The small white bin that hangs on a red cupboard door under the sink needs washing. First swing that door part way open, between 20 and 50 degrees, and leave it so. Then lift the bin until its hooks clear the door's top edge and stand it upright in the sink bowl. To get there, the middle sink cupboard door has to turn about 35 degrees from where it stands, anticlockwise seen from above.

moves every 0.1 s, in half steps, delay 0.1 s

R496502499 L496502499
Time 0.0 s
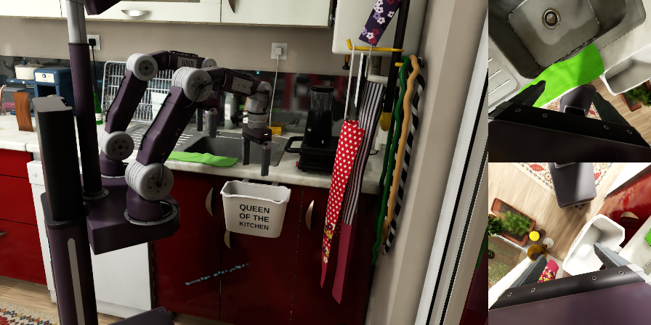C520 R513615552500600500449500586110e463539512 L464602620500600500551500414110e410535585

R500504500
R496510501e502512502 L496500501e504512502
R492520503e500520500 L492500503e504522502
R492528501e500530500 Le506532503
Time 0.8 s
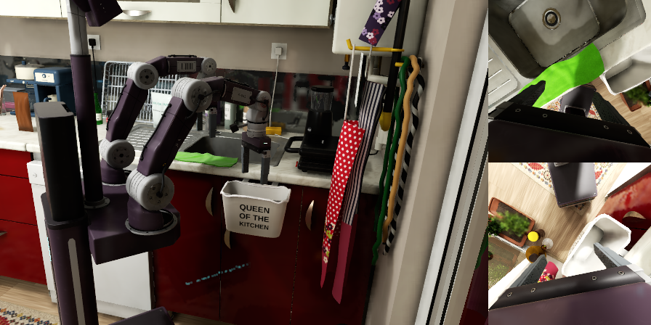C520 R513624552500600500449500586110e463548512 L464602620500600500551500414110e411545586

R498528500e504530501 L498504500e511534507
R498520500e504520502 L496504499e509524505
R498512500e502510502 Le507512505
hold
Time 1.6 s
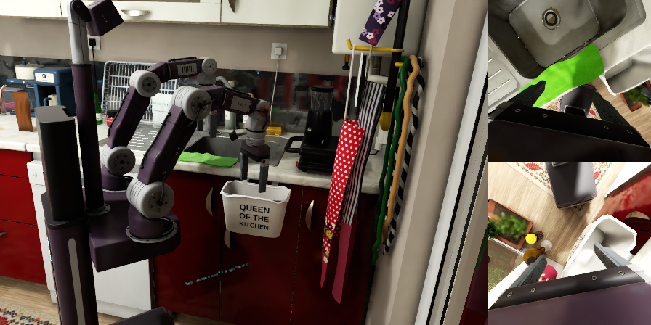C520 R510630551497600502451497587110e463552511 L465602620500600500551500414110e412550586

R432536477513518524460
R431540475515522526481
R435542475513524526500
R443546475513524524500
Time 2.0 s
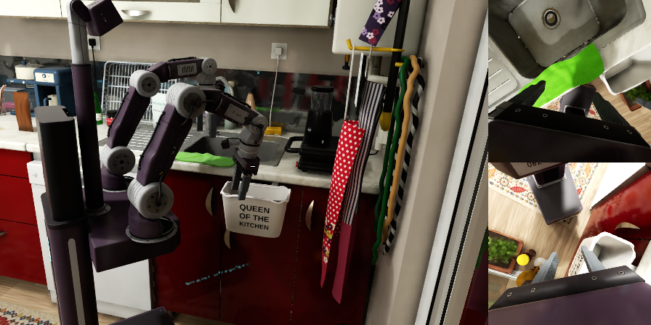C520 R495638545479597515468479592055e459549505 L464602620500600500551500414110e412550586

R451548472511526522500
R460552469509528521500
R468556468509528521500
R476564469509528521500
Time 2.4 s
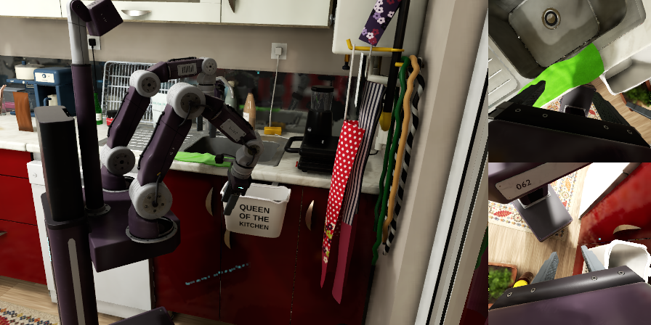C520 R488648540469591527488469594055e460549502 L465602620500600500551500414110e412550586

R482570467509528521500
R488574470509528521500
R493578475509526521500
R496580485511524522500
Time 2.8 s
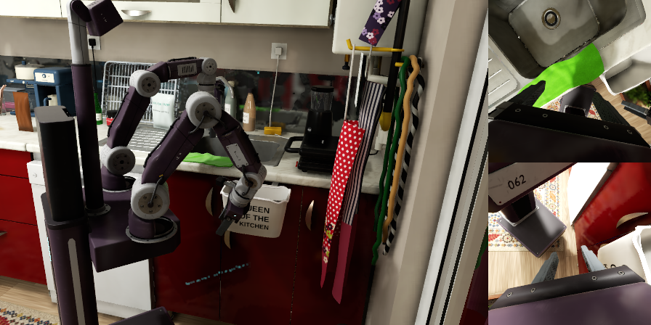C520 R485665533461582543517461590055e477557498 L465602620500600500551500414110e412550586

R496580498513524522500
R495576511513524522500
R495570526515522522500
R495562538515522522500
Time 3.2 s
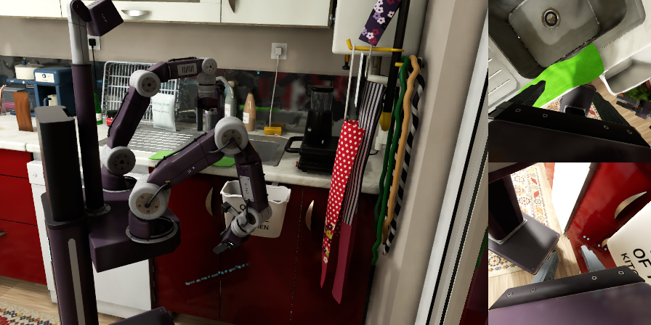C520 R484681535456568558539456581055e495575494 L465602620500600500551500414110e412550586

R496556546515524522500
R497552552515524522500
R497546558515524522500
R498540562516526520500
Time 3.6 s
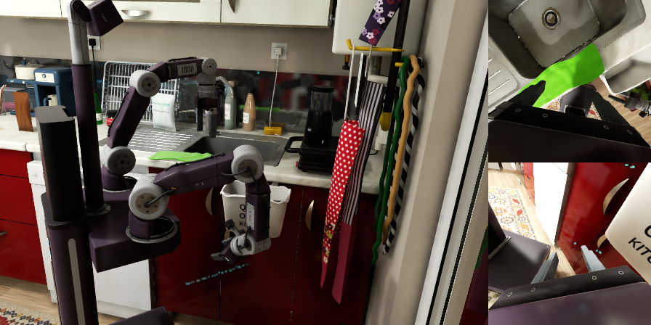C520 R483693546456553573560457568055e505595495 L465602620500600500551500414110e412550586

R500538564514526520500
R502534567513526522500
R501532569513528522500
R504528567511528522500
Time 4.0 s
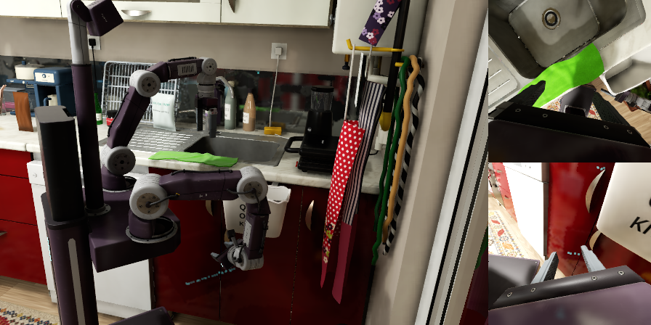C520 R484699558462540584576462553055e507608500 L465602620500600500551500414110e412550586

R506526567511528522500
R506524565512530520500
R506524561512530520500
R507522559512530520500
